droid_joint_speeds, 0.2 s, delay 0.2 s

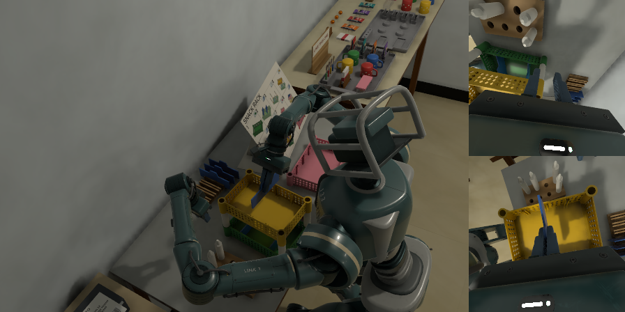R joints 92 29 -69 123 -83 78 12, 332 23 252, 6 49 -87, 99 -11 1, 3. L joints 102 46 -93 94 -69 86 -48, 478 177 198, -5 -26 -96, 99 -11 -2, 28. Torso joints 265. Base. Camera -150 789 1291, 43 -57 -70, -85 -52 -10

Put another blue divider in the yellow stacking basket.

[-0.11, -0.02, -0.11, 0.03, -0.17, -0.09, 0.01, 1.00, 0.00, 0.00, 0.00, 0.00, 0.00, 0.00, 0.00, 0.75, 0.000, 0.000, 0.000, 0.00]
